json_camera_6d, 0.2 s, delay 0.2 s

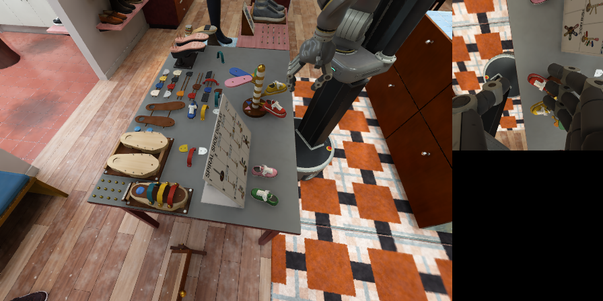R 309 -265 748, 1 55 83, -96 -23 16, 59, tips 0 -42 175, 30 40 178, 0 40 178, -30 40 178. Base. Camera 858, -1 -55 -84
{"arm": {"position": [0.309, -0.265, 0.748], "rotation": [-0.279, 0.802, -0.528, -0.960, -0.227, 0.162], "gripper": 0.059, "thumb": [0.000, -0.042, 0.175], "index": [0.030, 0.040, 0.178], "middle": [0.000, 0.040, 0.178], "ring": [-0.030, 0.040, 0.178]}, "base": [0.000, 0.000, 0.000]}

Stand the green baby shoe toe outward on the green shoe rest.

{"arm": {"position": [0.296, -0.258, 0.752], "rotation": [-0.279, 0.806, -0.522, -0.960, -0.220, 0.172], "gripper": 0.059, "thumb": [0.000, -0.042, 0.175], "index": [0.030, 0.040, 0.178], "middle": [0.000, 0.040, 0.178], "ring": [-0.030, 0.040, 0.178]}, "base": [0.091, 0.000, 0.002]}
